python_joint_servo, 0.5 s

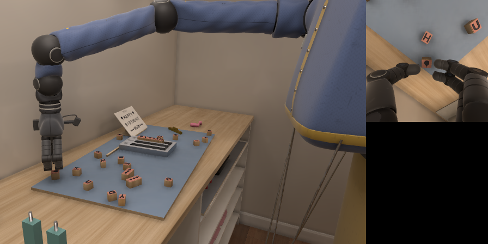R joints 91 -3 -112 60 -70 12 31, 884 157 55, 0 1 -100, -55 83 1, 27, tips 0 -26 159, 15 24 160, -15 24 160. Torso joints 799. Base. Camera 328 868 455, 19 -94 -28, -98 -21 5
arm.servo_j([1.583, -0.048, -1.963, 1.047, -1.220, 0.203, 0.543])
arm.gripper.move(0.027)
arm.move_thumb(0.000, -0.026, 0.159)
arm.move_index(0.015, 0.024, 0.160)
arm.move_middle(-0.015, 0.024, 0.160)
torso.move(0.799)
base.move(0.000, 0.000, 0.000)

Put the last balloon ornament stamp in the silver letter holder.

arm.servo_j([1.561, -0.058, -1.980, 1.027, -1.203, 0.194, 0.510])
